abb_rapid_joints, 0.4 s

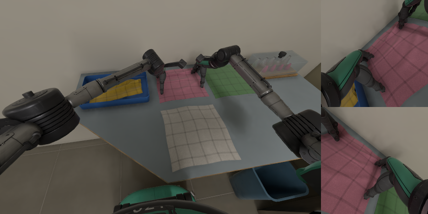R joints 47 39 -31 76 47 -63 10, 637 -297 16, -3 7 -100, 100 9 -2, 96, tips 15 -12 123, 21 104 125, 4 108 125, -13 107 121, -27 102 104. L joints 74 2 -78 59 40 -60 53, 618 -102 16, -4 -8 -100, -98 19 2, 96, tips 15 12 123, 21 -106 124, 4 -110 125, -12 -107 122, -28 -105 102. Torso joints 247. Base. Head -9 46. Camera 129 -12 471, 60 -10 -80, -15 -99 2
T_ROB_R: MoveAbsJ [47.3,39.0,-31.3,75.7,47.4,-62.6,10.2], vmax, fine, tool0;
T_ROB_R: g_MoveTo 96.0;
T_ROB_R: Set_thumb [15.2,-12.2,123.0];
T_ROB_R: Set_index [20.7,103.7,124.9];
T_ROB_R: Set_middle [4.0,108.3,124.9];
T_ROB_R: Set_ring [-12.7,107.0,121.4];
T_ROB_R: Set_little [-27.3,101.5,103.7];
T_ROB_L: MoveAbsJ [74.0,1.7,-77.6,58.8,40.2,-59.7,52.9], vmax, fine, tool0;
T_ROB_L: g_MoveTo 96.0;
T_ROB_L: Set_thumb [15.2,12.1,122.9];
T_ROB_L: Set_index [20.8,-105.8,124.2];
T_ROB_L: Set_middle [3.6,-110.3,124.5];
T_ROB_L: Set_ring [-12.5,-106.9,121.6];
T_ROB_L: Set_little [-27.8,-104.6,102.0];
Set_torso [247.1];
Set_base [0.0,0.0,0.0];
Set_head [-8.6,45.9];

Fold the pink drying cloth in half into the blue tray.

T_ROB_R: MoveAbsJ [48.0,38.4,-31.6,74.5,47.4,-62.6,9.8], vmax, fine, tool0;
T_ROB_R: Set_thumb [15.3,-12.3,123.3];
T_ROB_R: Set_index [20.7,105.5,124.2];
T_ROB_R: Set_middle [3.0,109.3,124.9];
T_ROB_R: Set_ring [-12.1,106.6,121.6];
T_ROB_R: Set_little [-28.5,104.9,102.2];
T_ROB_L: MoveAbsJ [74.0,1.2,-77.4,57.3,40.7,-59.4,52.0], vmax, fine, tool0;
T_ROB_L: Set_thumb [15.3,12.0,123.0];
T_ROB_L: Set_index [20.7,-106.0,124.3];
T_ROB_L: Set_middle [4.0,-108.6,124.9];
T_ROB_L: Set_ring [-12.9,-106.9,121.6];
T_ROB_L: Set_little [-27.7,-104.9,102.4];
Set_head [-8.7,45.9];
